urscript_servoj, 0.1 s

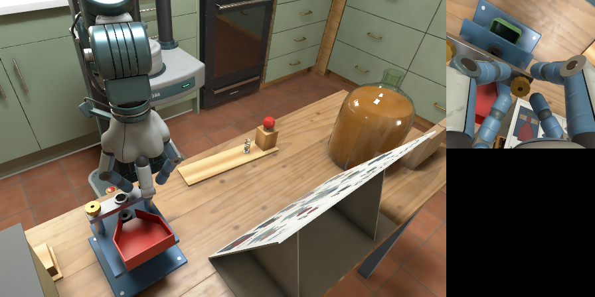R joints 53 -38 22 96 0 64 -88, 533 -238 906, 0 0 -100, 30 95 0, 41, tips 0 -30 157, 30 0 157, 0 30 157, -30 0 157. Torso joints 517. Base. Camera 930 -387 1354, -57 49 -66, 62 78 5
servoj([0.9250, -0.6573, 0.3765, 1.6703, 0.0021, 1.1095, -1.5343])
rq_move(189)
set_thumb([0.000, -0.030, 0.157])
set_index([0.030, 0.000, 0.157])
set_middle([0.000, 0.030, 0.157])
set_ring([-0.030, 0.000, 0.157])
set_torso([0.517])
set_base([0.000, 0.000, 0.0000])

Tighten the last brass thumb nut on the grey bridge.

servoj([0.9673, -0.7158, 0.3911, 1.6476, 0.0047, 1.1152, -2.0313])
rq_move(193)
set_thumb([0.000, -0.027, 0.157])
set_index([0.027, 0.000, 0.157])
set_middle([0.000, 0.028, 0.157])
set_ring([-0.028, 0.000, 0.157])
set_base([0.000, 0.000, -0.0003])
